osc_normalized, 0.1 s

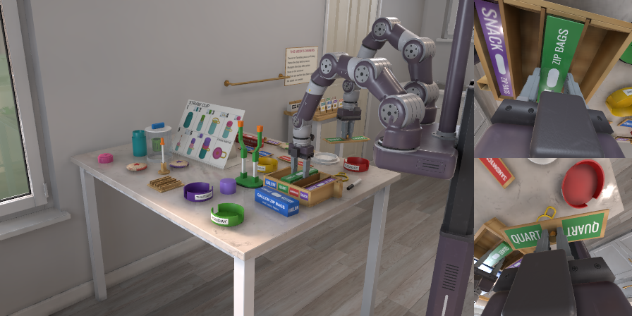R 355 -302 1068, 1 1 -100, -70 -72 -1, 17. L 454 -11 961, -1 -1 -100, 96 -27 0, 49. Base. Camera -141 1496 1555, 49 -82 -32, -86 -51 0

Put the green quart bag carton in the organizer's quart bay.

[0.000, 0.000, 0.000, 0.000, 0.000, 0.000, 0.77, 0.000, 0.000, 0.000, 0.000, 0.000, 0.000, -0.37, 0.000, 0.000, 0.000]
